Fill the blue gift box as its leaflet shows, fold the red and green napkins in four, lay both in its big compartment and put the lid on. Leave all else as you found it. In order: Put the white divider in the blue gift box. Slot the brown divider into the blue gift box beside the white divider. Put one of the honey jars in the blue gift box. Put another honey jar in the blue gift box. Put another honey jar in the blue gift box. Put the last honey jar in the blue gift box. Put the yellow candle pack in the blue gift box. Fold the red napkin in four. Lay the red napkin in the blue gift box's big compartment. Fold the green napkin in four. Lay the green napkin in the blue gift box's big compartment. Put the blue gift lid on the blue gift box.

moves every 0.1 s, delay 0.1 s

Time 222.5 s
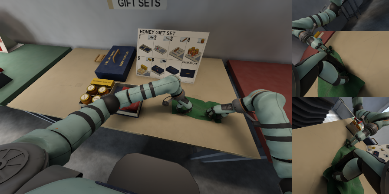C554 R583625305501600500404501529014t512521605i517547605m504548605e609602233 L546625314500600500407500536017t512481605i517453605m504450605e456589306

Rt500503499i500495499m500495500 Lt500492499i500505499m500505500
Ri500494499m500495500 Li500505499m500505500
Ri500495498m500495500 Lt500499500m500505500
R500502499t500505500i500499500m500500499 Li500503499m500505500
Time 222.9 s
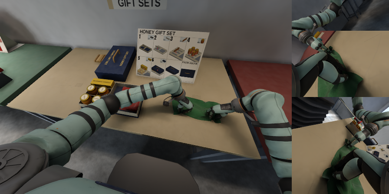C554 R583625305501600500404501529007t512522605i518542605m504542605e609602233 L546625314500600500407500536007t512476605i518459605m504455605e456589306

Rt501513497i499496498m500499498 Lm500505500
Rt502520494i498492496m500496497 Lt500497500m500502500
Rt503523492i498488495m500494497 Lt501489498i499505498m500501499
Rt502520493 Lt502482495i498509496m500503497
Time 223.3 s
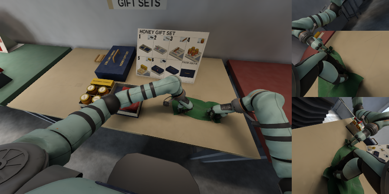C554 R583625305500600500404500528002t513526604i517540604m504542604e609602233 L546624314500600500407500536004t512477605i518461604m504460605e456589306

Lt502479492i498512494m500505496
R500502500t502521493i498489495m501493498 Lt502480493m501506497
hold
Rt502522492m501492497
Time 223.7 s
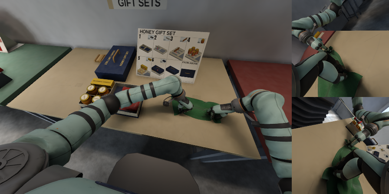C554 R583625305500600500404500528001t513527604i518539604m503541605e609602232 L546625313500600500407500536000t512473604i518463604m503460604e456589305

Ri499488494 Lt503480493m500506497
hold
hold
hold
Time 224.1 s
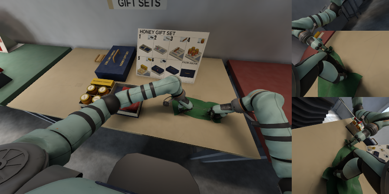C554 R583625305500600500404500528000t513527605i517539605m502540605e609602233 L546625314500600500407500536000t512473604i518463604m504460604e456589306

hold
R501493500 L500492501
R502483502 L501482503
R502472505 L502472506
R501466508 L501465508
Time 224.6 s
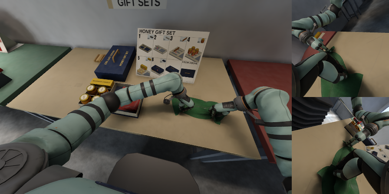C555 R583620305500600500404500529000t513527605i517540605m502539605e610600233 L546620314500600499407500536000t512472604i518462604m504460604e456587306

R502463510e509479519 L501462511
R503462513e508478522 L502462513
R504463516e508476523 L504462515
R505464517e506475523 L505464517
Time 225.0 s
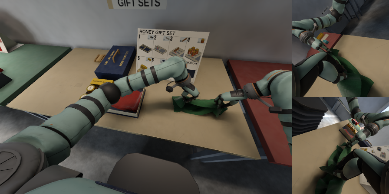C555 R585604311500600500404500528000t513527605i517540605m502539605e615590240 L548604320500600500407500536000t512472604i518462604m504460604e458577311

R505464519e503475524 L505464519
R505466520 L505466520
R505468523 L505467522
R506470524 L506469523
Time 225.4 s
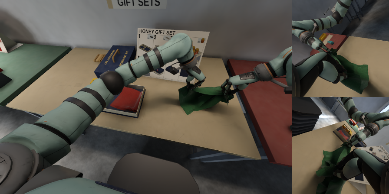C555 R587589320500600500404500528000t513527605i517540605m502539605e617579250 L551589329500600499407500536000t512472604i518462604m504460604e464565313

R505476520 L505475520
R504482514 L503481514
R502490507 L501489507
hold
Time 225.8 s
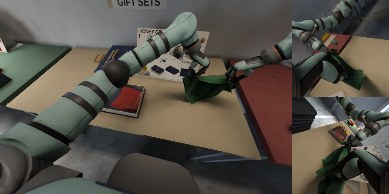C555 R590580328500600500404500528000t513527605i517540605m502539605e616568260 L553579337500600499407500536000t512472604i518462604m504460604e471554313

R498498499
hold
hold
hold
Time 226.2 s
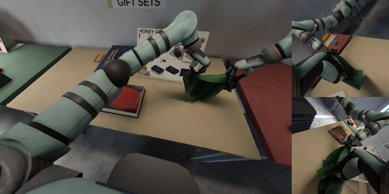C555 R590580328500600500404500529000t513527605i517540605m502539605e616568260 L553579337500600499407500536000t512472604i518462604m504460604e471554313

L498499499
L497499499
hold
hold
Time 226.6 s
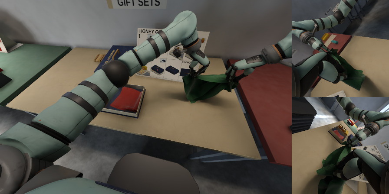C555 R590580328500600500404500529000t513527605i517540605m502539605e616568260 L553579337500600499407500536000t512472604i518462604m504460604e471554313

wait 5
R497486498 L496486498
R494472496 L494473496
R490463494 L490465494
R486460492e500479507 L484462493
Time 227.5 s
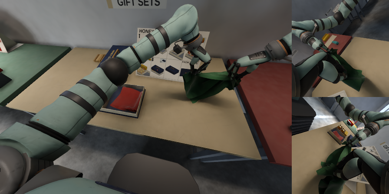C555 R589575328500600500404500529000t513527605i517540605m502539605e616565260 L552574336500600500407500536000t512472604i518462604m504460604e470551313

R478464490 L477465490
R470470488 L469472488
R464479486 L463481487
R459486485 L460487486
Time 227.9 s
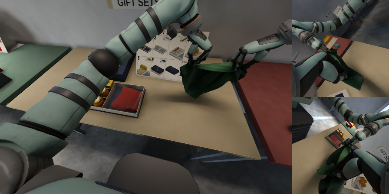C555 R580560324501600500404500529000t513527605i517540605m502539605e617556262 L543560333500600500407500536000t512472604i518462604m504460604e461546317

R458490484 L459491485
R459492484e492502510 L459493486
R465494487 L465494488
R473495490 L474495490
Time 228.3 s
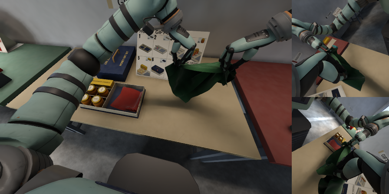C555 R563555317501600500404501529000t513527605i517540605m502539605e616555264 L526555327501600500407500536000t512472604i518462604m504460604e444547319

R486497494 L486497494
R496498497
R500499499
hold
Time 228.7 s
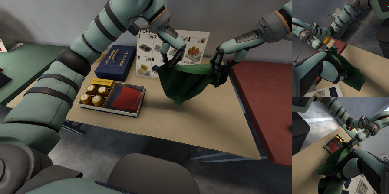C555 R556554315500600500404500529000t513527605i517540605m502539605e614555266 L519554324500600500407500536000t512472604i518462604m504460604e438547319

hold
hold
hold
hold
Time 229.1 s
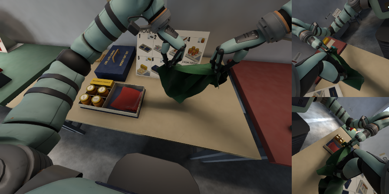C555 R556554315500600500404500529000t513527605i517540605m502539605e614555266 L519554324500600499407500536000t512472604i518462604m504460604e438547319

hold
hold
hold
hold
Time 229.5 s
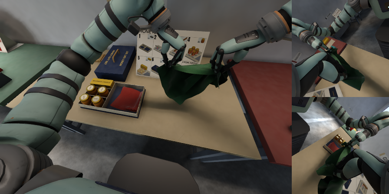C555 R556554315500600500404500529000t513527605i517540605m502539605e614555266 L519554324500600499407500536000t512472604i518462604m504460604e438547319

hold
hold
hold
hold
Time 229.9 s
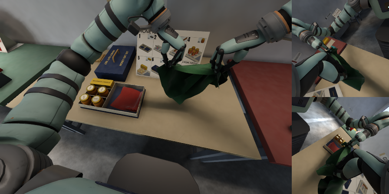C555 R556554315500600500404500529000t513527605i517540605m502539605e614555266 L519554324500600499407500536000t512472604i518462604m504460604e438547319

hold
hold
hold
hold
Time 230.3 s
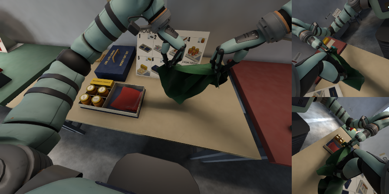C555 R556554315500600500404500529000t513527605i517540605m502539605e614555266 L519554324500600499407500536000t512472604i518462604m504460604e438547319

hold
R494502497 L494501498
R488506495 L488505497
R484508495 L485507496
R482509494 L484507496
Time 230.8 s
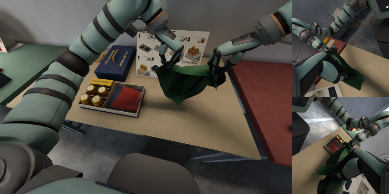C555 R554556314500600500404500529000t513527605i517540605m502539605e614556267 L517556324500600500407500536000t512472604i518462604m504460604e435548319

R481509493 L482508496
R480510493 L482508496
R479512493e490514506 L481509495
R479513492e489516506 L480510495
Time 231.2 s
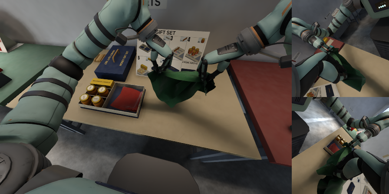C555 R546561312500600500404500529000t513527605i517540605m502539605e612560268 L510560323500600500407500536000t512472604i518462604m504460604e428552318

R478513492 L479511495
R480515494 L480512497
R490518499 L490513504
R501520505 L503513512
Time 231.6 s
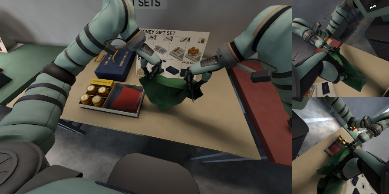C555 R537568309500600500404500529000t513527605i517540605m502539605e608566271 L501566321500600500407500536000t512472604i518462604m504460604e419557315

R511517509 L515512519e520510504
R516513510 L523509522e528508506
R516511510 L526508522
R515511509 L526508522
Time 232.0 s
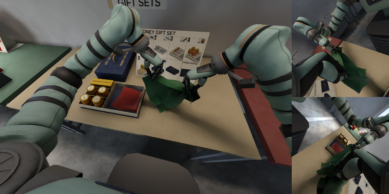C555 R540576313500600500404500529000t513527605i517540605m502539605e607572268 L506571329500600499407500536000t512472604i518462604m504460604e426560316

R516512510 L524507520
R517514510 L523507517
R517516508e499514493 L523506513
R517518506e498515492 L524506510
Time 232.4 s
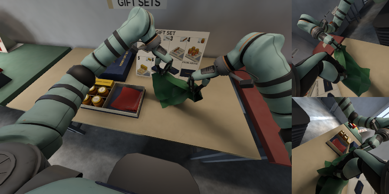C555 R547582318500600500404500528000t513527605i517540605m502539605e608576265 L517575338500600499407500536000t512472604i518462604m504460604e438561318

R517519504e499514491 L524506507
R515519502 L524506504
R514519501 L523506502
R513518501 L521505502
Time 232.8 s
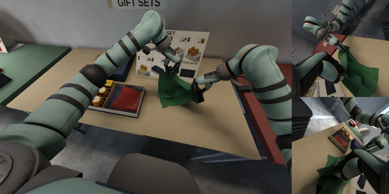C555 R555592320500600500404500529000t513527605i517540605m502539605e608583259 L529579342500600499407500536000t512472604i518462604m504460604e452560317

R512516501 L519505503
R510514501 L518505503
R509513501 L516504502
R508511500 L513503501501500500500
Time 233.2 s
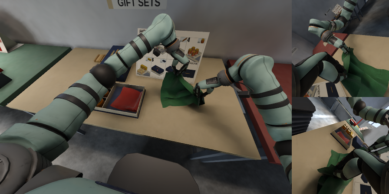C555 R560599321500600500404500529000t513527605i517540605m502539605e608586257 L536582344500600499407500536000t512472604i518462604m504460604e459560316

R504506500 L507501500
L501499499
R499498499
hold
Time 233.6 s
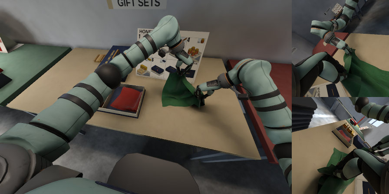C555 R563603322500600500404500529000t513527605i517540605m502539605e608588255 L540583345499600500407500536000t512472604i518463604m504460604e463559315

hold
hold
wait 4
R501502496 L498507491
R504505492 L498517484
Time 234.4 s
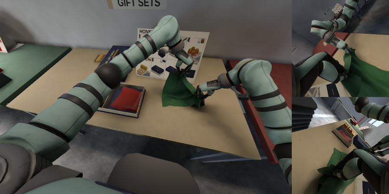C555 R563603321500600500404500529000t513527605i517540605m502539605e608588255 L540583345500600500407500536000t512472604i518463604m504460604e463559315

R506508489e501510490 L497522480
R507510487e501511487 L497524479
R508511487 L495525479
R509510488 L494524478
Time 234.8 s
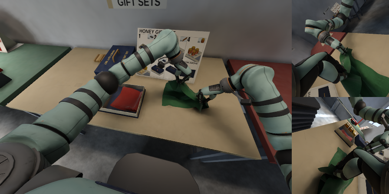C555 R566607317500600500404500529000t513527605i517540605m502539605e609591250 L540593337500600500407500536000t512472604i518462604m504460604e458568314

R510510488 L494525478
R510509489 L494525479
R508508491 L495522481
R505506493 L495518485
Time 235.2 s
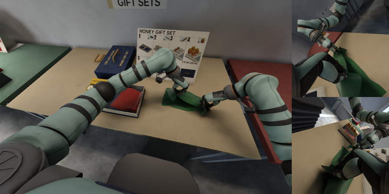C555 R570612313500600500404500529000t513527605i517540605m502539605e611594243 L538605328500600500407500536000t512472604i518462604m504460604e452578312

R502502496 L496510491
hold
hold
hold
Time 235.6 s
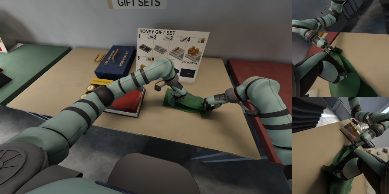C555 R572614311500600500404500529000t513527605i517540605m502539605e612595241 L537610324500600500407500536000t512472604i518462604m504460604e450582310

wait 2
L500498499
hold
L499498500
hold
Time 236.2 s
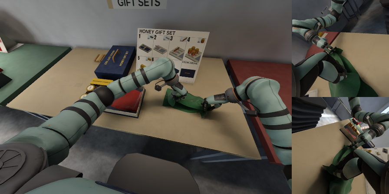C555 R572614311500600500404500529000t513527605i517540605m502539605e612595241 L537610324500600500407500536000t512472604i518462604m504460604e450582310

hold
hold
R502503499 L501506496
R505507499 L503513494
R506509499 L504515493
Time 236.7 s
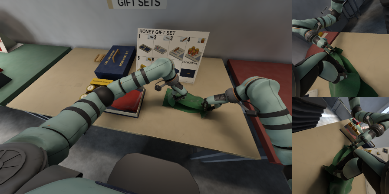C555 R573615311500600500404500528000t513527605i517540605m502539605e612595241 L537611324500600500407500536000t512472604i518462604m504460604e450583310

R506510499 L505516493500499500500
R506510499 L505516495500497499500
R505508499e494507499 L503514497501496499500e503513491
R504507499 L502512497501495500500
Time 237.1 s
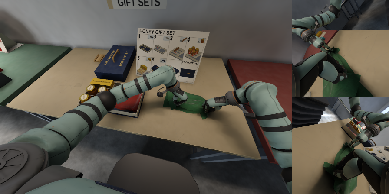C555 R576619311500600500404500528000t513527605i517540605m502539605e611597239 L540619321500600500406500534000t512472604i518462604m504460604e452587307

R503506500 L502509498500495500500
R502503500 L501505499
hold
hold
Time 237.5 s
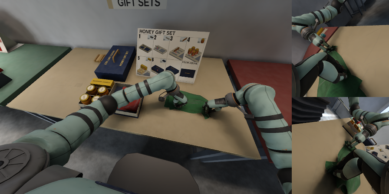C555 R577623311500600500404500529000t513527605i517540605m502539605e609599238 L541624321500600500404500529000t512472604i518462604m504460604e452591305

hold
L497498500t503481493i498511494m500505497
L496498500t502490496i500500499m499496500
L495498500t501507500i501482503m499484502
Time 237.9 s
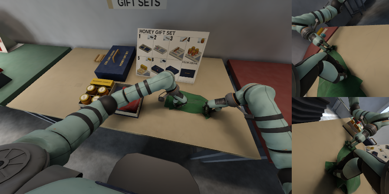C555 R577623311500600500404500529000t513527605i517540605m502539605e609599238 L540623321500600500404500529000t512472604i518463604m504460605e452591305

L495499501t501517500i500473502m499475501
L495499501t501520501i500472501m500480500
L495498500t500514500i499482499m500487499
L495498500t500506500m500492499
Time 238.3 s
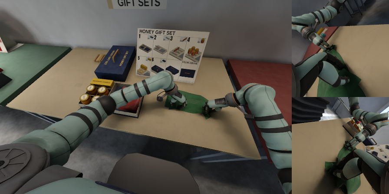C555 R577623311500600500404500529000t513527605i517540605m502539605e609599238 L539623322500600500404500529041t513488604i518434606m503436605e450591305

L495498500m500495500
L495499500
L495499501
L496498501
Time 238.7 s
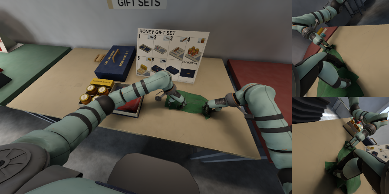C555 R578623311500600500404500529000t513527605i517540605m502539605e609599238 L537624322500600500404500529047t513490604i518431605m503431605e449591305

L496497500
L495497500
L495498500
L495498500
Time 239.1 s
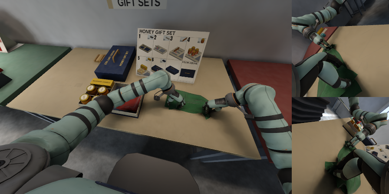C555 R577623311500600500404500529000t513527605i517540605m502539605e609599238 L535623323500600500404500529047t513490604i518431605m503431605e447591305

L495497501
hold
hold
L499498499
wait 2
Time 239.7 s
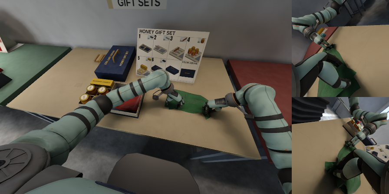C555 R578623311500600500404500529000t513527605i517540605m502539605e609599238 L534623323500600500404500529047t513490604i518431605m503431605e446591305

L503499503
L507499506500499500500
L507501504
L503504502
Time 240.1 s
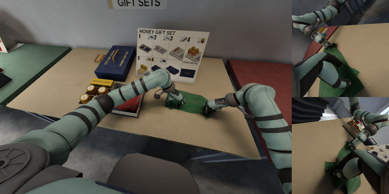C555 R578623311500600500404500529000t513527605i517540605m502539605e609599238 L536623325500600500404500528047t513490604i518431605m503431605e448590305

L500505501501500500500
L499504500
L499503499
hold
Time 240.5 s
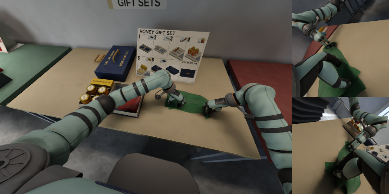C554 R578622311500600500404500529000t513527605i517540605m502539605e610599239 L537625326500600500404500528047t513490604i518431605m503431605e450590305

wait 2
L500502499t500494500i500505500m500504500
L501502499
L503502498i500505500m500505500
L503503498t500495500i500505500m500504500
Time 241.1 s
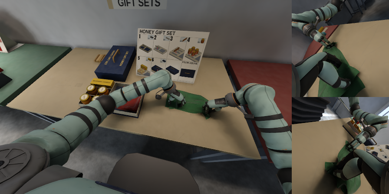C555 R578623311500600500404500529000t513527605i517540605m502539605e610599239 L538625325500600500404500528042t513489604i518434605m503434605e450590305

L503502498i500504500m500504500
L503502498i500504500m500504500
L504502498t500495500i500504500m500504500
L504502498i500503501m500504501
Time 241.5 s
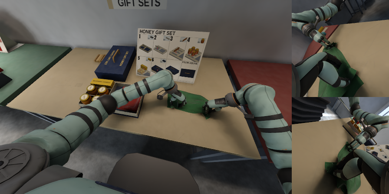C555 R578623311500600500404500529000t513527605i517540605m502539605e610599239 L540625325500600500404500528035t512487604i517440605m503440605e452590305

L504502498t500495500i500503501m500504501
L504502498t501495500i500503501m500504501
L503503498t501494500i500504500m500505500
L503503498i500504500m500505500
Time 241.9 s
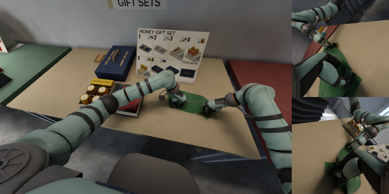C555 R578623311500600500404500529000t513527605i517540605m502539605e610599239 L542625324500600500404500528026t512484605i517446605m504445605e454590305

L504502498t500494500i500504500m500505500
L504502498t500493500i500503501m500504501
L503503498i500503500m500505500
Lt500498499i500504500m500505500
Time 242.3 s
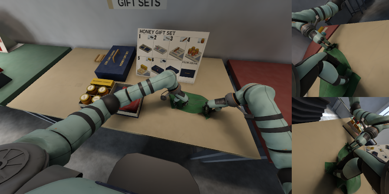C555 R578623311500600500404500529000t513527605i517540605m502539605e610599239 L544624324500600501404499528017t512481605i517452605m504451605e456589305

Li500504500m500505500
Li500504500m500505500
Lt501499500i500504500m500505500
Li501504499m500505500
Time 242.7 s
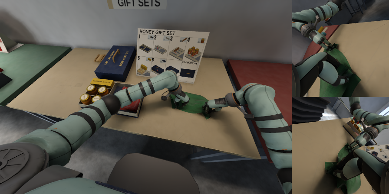C554 R578623311500600500404500529000t513527605i517540605m502539605e609599239 L544625324500600500404500528012t512481604i517457605m504457605e456589305

Li501504499
Lt501492499i500502499m500501499
Lt502481496i499507497m500504498
Lt503472491i498513493m501507495
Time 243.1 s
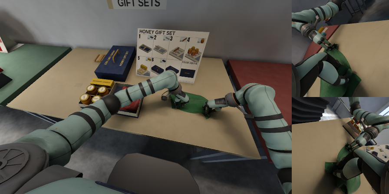C554 R577623311500600500404500529000t513527605i517540605m502539605e609599239 L544625324500600501404500528008t512481605i518460605m503461605e456589305

L498502499t503471489i498515492m501508495
Li498515492
Li498516492m501508496
Lt503475490
